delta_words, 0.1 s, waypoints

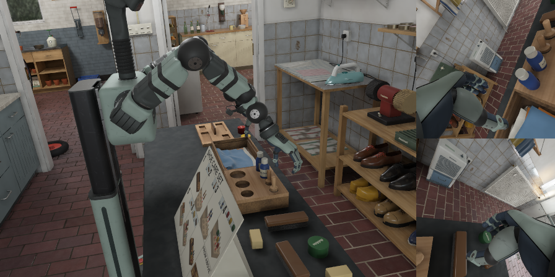R 213 529 977, -1 100 0, 83 1 -56, 54, tips 13 6 104, 18 73 106, 3 73 106, -11 73 102. L 158 542 1290, 1 100 0, -97 1 25, 72, tips 12 3 104, 18 -82 106, 3 -82 106, -11 -82 103. Base. Camera 728, -3 39 92, 100 8 0

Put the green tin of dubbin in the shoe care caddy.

R right 0 tipaway 0 open 1t500500500i501500500m500500500r500500500 L left 2 down 1 away 67 ccw 2 close 1t500499500i500500500m500501500r500500500 B500500500
